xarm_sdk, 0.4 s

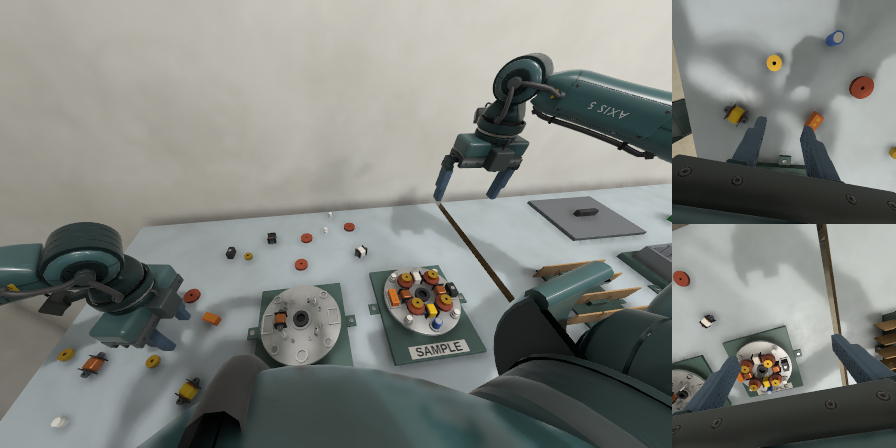R 380 -430 1023, 1 1 -100, -29 -96 -1, 110. L 366 182 889, 0 0 -100, 93 -37 0, 42. Base. Camera 107 -29 1300, 69 -26 -68, -35 -94 0
right.set_servo_cartesian([380.0, -430.1, 1023.0, -179.3, -0.4, -16.6])
right.set_gripper_position(850)
left.set_servo_cartesian([365.7, 182.0, 888.6, 179.9, 0.2, 68.4])
left.set_gripper_position(325)
base.move(0.0, 0.0, 0.0)

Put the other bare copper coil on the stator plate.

right.set_servo_cartesian([380.0, -430.1, 1023.2, -179.4, -0.4, -16.6])
left.set_servo_cartesian([379.0, 255.3, 880.7, 180.1, -0.2, 110.5])
base.move(-0.1, 0.1, 0.0)
